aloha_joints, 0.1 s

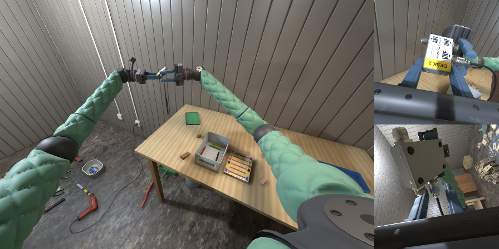R joints 56 41 -35 89 125 -55 37, 915 -194 450, 24 97 -5, -1 -5 -100, 32. L joints 73 6 -50 53 133 -71 109, 978 -179 438, -24 -97 -5, -97 24 0, 50. Torso joints 753. Camera 150 -37 687, 74 -30 -60, -37 -93 0
[1.281, 0.109, -0.866, 0.918, 2.315, -1.245, 1.902, 0.45, 0.984, 0.712, -0.611, 1.557, 2.179, -0.957, 0.643, 0.29, 0.753]

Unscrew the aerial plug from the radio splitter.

[1.210, 0.075, -0.776, 0.912, 2.386, -1.229, 1.836, 0.36, 0.890, 0.649, -0.507, 1.554, 2.268, -0.913, 0.539, 0.29, 0.754]
